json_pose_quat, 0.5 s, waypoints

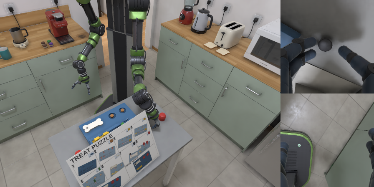R 278 -204 721, 32 -22 -92, 21 -93 29, 126, tips 0 -75 146, 12 74 147, -12 74 147. L 462 505 893, 0 0 -100, -2 100 0, 36, tips 0 27 146, 12 -26 147, -12 -26 147. Base. Camera 1088 693 1826, -65 -27 -71, -43 90 4
{"right": {"position": [0.278, -0.204, 0.721], "rotation": [0.131, 0.972, 0.129, 0.147], "gripper": 0.126, "thumb": [0.000, -0.075, 0.146], "index": [0.012, 0.074, 0.147], "middle": [-0.012, 0.074, 0.147]}, "left": {"position": [0.462, 0.505, 0.893], "rotation": [0.000, 0.011, -1.000, 0.001], "gripper": 0.036, "thumb": [0.000, 0.027, 0.146], "index": [0.012, -0.026, 0.147], "middle": [-0.012, -0.026, 0.147]}, "base": [0.000, 0.000, 0.000]}

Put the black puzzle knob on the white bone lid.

{"right": {"position": [0.278, -0.205, 0.720]}, "left": {"position": [0.463, 0.503, 0.877], "rotation": [-0.001, 0.011, -1.000, 0.000], "gripper": 0.037, "thumb": [0.000, 0.028, 0.146]}}
